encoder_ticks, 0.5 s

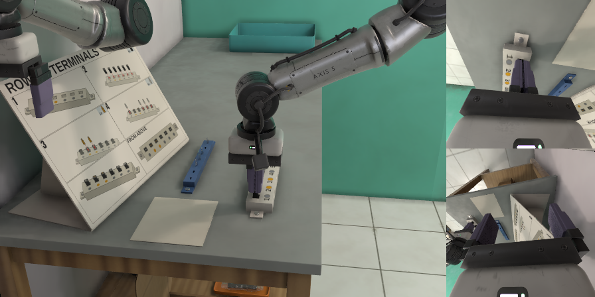R joints 22 -10 12 96 -15 -115 -14, 506 -246 265, 0 0 -100, 0 -100 0, 94. L joints 35 27 -94 92 37 -67 78, 314 99 52, -1 0 -100, 0 -100 0, 1. Torso joints 581. Camera 1155 193 519, -89 -16 -42, -17 99 -2
2297,1939,2185,3139,1882,738,1887,94,2448,2361,978,3097,2467,1285,2936,1,581

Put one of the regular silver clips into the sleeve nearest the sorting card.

2297,1939,2185,3139,1882,738,1887,94,2446,2359,978,3092,2466,1289,2934,12,581
